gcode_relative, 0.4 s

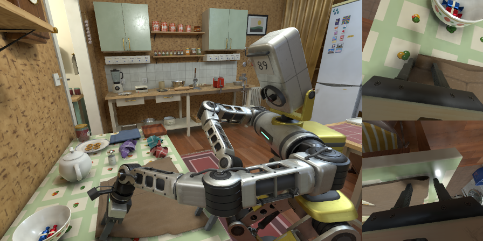R 367 187 767, 44 24 -87, -47 88 0, 54. L 689 230 768, 46 19 -87, 39 -92 0, 47. Base. Camera 399 641 1268, 6 -95 -31, -100 -5 -4

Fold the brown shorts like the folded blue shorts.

T1 G91 G1 X3.9 Y-7.0 Z-0.2 A0.1 B0.0 C-0.2 S26.8
T2 G91 G1 X3.1 Y-7.8 Z-0.4 A-0.1 B-0.2 C0.0 S26.8
